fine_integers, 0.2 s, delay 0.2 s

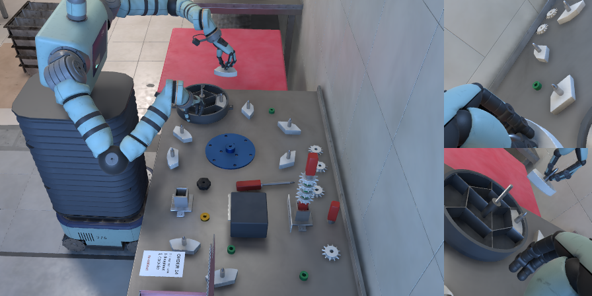R 463 -132 103, 0 3 -100, 58 82 2, 36, tips 12 15 104, 18 63 106, 4 64 106. L 571 113 160, 0 1 -100, -96 27 0, 5, tips 13 -28 104, 18 -43 105, 4 -48 105. Base. Camera 626 -1315 1089, -4 72 -69, 100 5 0
46280,-13212,10306,-9490,-29841,-435,3569,1249,1504,10449,1827,6313,10576,352,6351,10552,57057,11322,16013,-18942,24974,59,452,1254,-2829,10436,1802,-4261,10526,413,-4821,10509,0,0,0

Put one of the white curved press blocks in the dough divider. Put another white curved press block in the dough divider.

42002,-21825,9276,-10097,-29683,-85,3564,1248,1456,10449,1825,6300,10573,355,6357,10549,54202,3857,14307,-22549,21870,26,0,1291,-3997,10065,1770,-3875,10436,404,-4081,10170,-16,11,3
